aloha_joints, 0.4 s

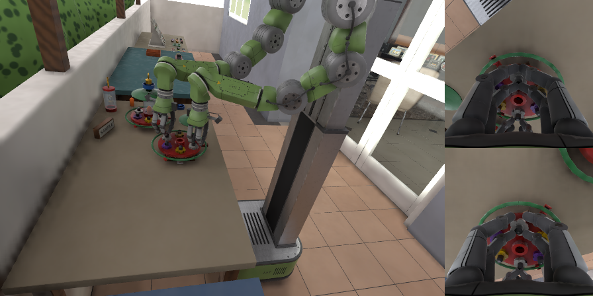R joints -18 18 21 55 147 110 -78, 558 -35 86, 4 6 -100, -51 -86 -7, 11, tips 18 -13 146, 18 14 146, -18 14 146, -18 -14 146. L joints -21 -20 54 61 44 -118 -59, 423 47 89, -3 -6 -100, 51 86 -7, 0, tips 18 6 146, 18 -7 146, -18 -6 145, -18 7 146. Torso joints 838. Base. Camera 544 878 611, -22 -81 -54, -97 18 13
[-0.370, -0.344, 0.940, 1.070, 0.760, -2.055, -1.034, 0.00, 0.018, 0.006, 0.146, 0.018, -0.007, 0.146, -0.018, -0.006, 0.145, -0.018, 0.007, 0.146, -0.306, 0.308, 0.359, 0.966, 2.563, 1.923, -1.353, 0.09, 0.018, -0.013, 0.146, 0.018, 0.014, 0.146, -0.018, 0.014, 0.146, -0.018, -0.014, 0.146, 0.838, 0.000, 0.000, 0.000]

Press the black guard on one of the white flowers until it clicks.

[-0.368, -0.309, 0.876, 1.042, 0.720, -1.977, -1.081, 0.00, 0.018, 0.004, 0.145, 0.018, -0.004, 0.144, -0.018, -0.003, 0.145, -0.018, 0.003, 0.145, -0.302, 0.326, 0.341, 0.945, 2.577, 1.896, -1.345, 0.00, 0.018, -0.007, 0.146, 0.018, 0.007, 0.146, -0.018, 0.013, 0.146, -0.018, -0.014, 0.146, 0.837, 0.000, 0.000, 0.000]
